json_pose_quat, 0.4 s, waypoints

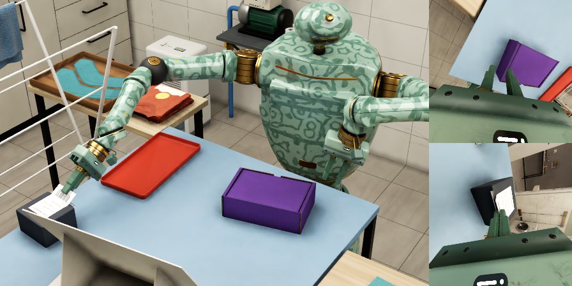R 745 -525 93, 82 -26 -51, 48 -15 86, 0. L 505 161 161, 10 -27 -96, 18 -94 28, 25. Base. Camera 1925 470 1186, -77 -35 -54, -40 92 -2
{"right": {"position": [0.745, -0.525, 0.093], "rotation": [0.401, 0.699, 0.514, 0.293], "gripper": 0.000}, "left": {"position": [0.505, 0.161, 0.161], "rotation": [0.139, 0.985, 0.099, 0.039], "gripper": 0.025}, "base": [0.000, 0.000, 0.000]}

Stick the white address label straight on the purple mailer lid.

{"right": {"position": [0.794, -0.540, 0.187], "rotation": [0.416, 0.690, 0.508, 0.304], "gripper": 0.002}}
